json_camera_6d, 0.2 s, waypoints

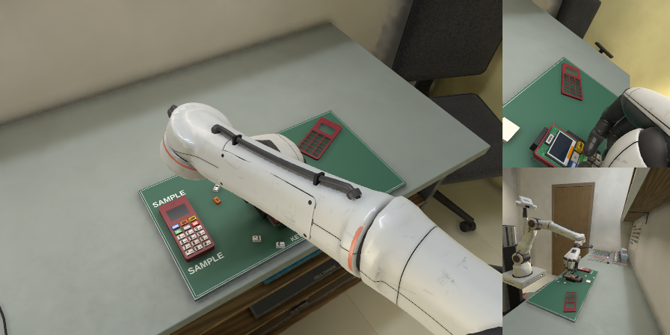R 29 45 786, 0 59 81, 85 -43 31, 0, tips 24 51 155, 25 82 157, 9 62 96, -14 59 85, -31 57 77. Base. Camera 688, 5 -63 -77
{"arm": {"position": [0.029, 0.045, 0.786], "rotation": [-0.529, -0.685, 0.500, 0.848, -0.427, 0.313], "gripper": 0.000, "thumb": [0.024, 0.051, 0.155], "index": [0.025, 0.082, 0.157], "middle": [0.009, 0.062, 0.096], "ring": [-0.014, 0.059, 0.085], "little": [-0.031, 0.057, 0.077]}, "base": [0.000, 0.000, 0.000]}

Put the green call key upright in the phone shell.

{"arm": {"position": [0.029, 0.060, 0.791], "rotation": [-0.410, -0.720, 0.560, 0.912, -0.335, 0.237], "gripper": 0.000, "thumb": [0.024, 0.055, 0.153], "index": [0.026, 0.079, 0.156], "middle": [0.009, 0.062, 0.096], "ring": [-0.014, 0.058, 0.086], "little": [-0.030, 0.057, 0.077]}, "base": [-0.001, 0.000, 0.000]}
